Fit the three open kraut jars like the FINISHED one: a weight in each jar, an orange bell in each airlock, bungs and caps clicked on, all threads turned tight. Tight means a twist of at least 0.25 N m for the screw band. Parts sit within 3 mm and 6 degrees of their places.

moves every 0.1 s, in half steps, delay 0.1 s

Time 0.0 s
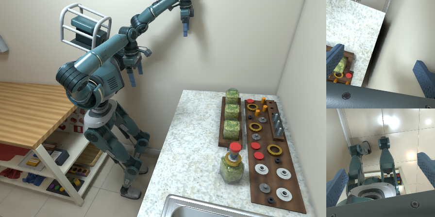C538 R455613458501600500482500402110e412572397 L524589539500600499518501598110e457569539

hold
R500494500 L500494500e500494500
R500482500e500482500 L500482500e500482500
R500466500e500466500 L500466500e501468502
R500452500e500458500 L500452500e505460507
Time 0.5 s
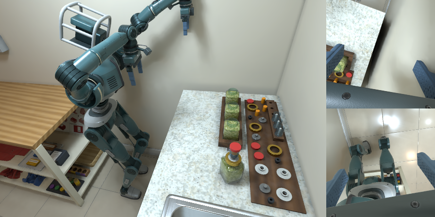C538 R455610457501600500482500402110e412571397 L524587539500600499518501598110e457567540

R500446500e500454503 L500446500e505454518
R500452500e500456503 L500452500e502456513
R500458500e500458500 L500458500e500458503
R500462500e502460499 L500462500e500460493
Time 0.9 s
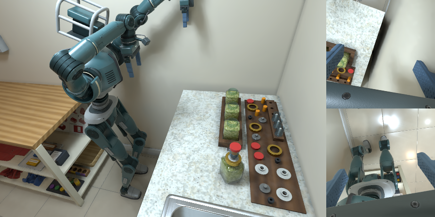C538 R455599458501600500482500402110e412561397 L524576539500600499518501598110e458558542

R500470500e500462497 L502470499e495460482
R500486500e500476497 L500486500e493472483
hold
L500500500
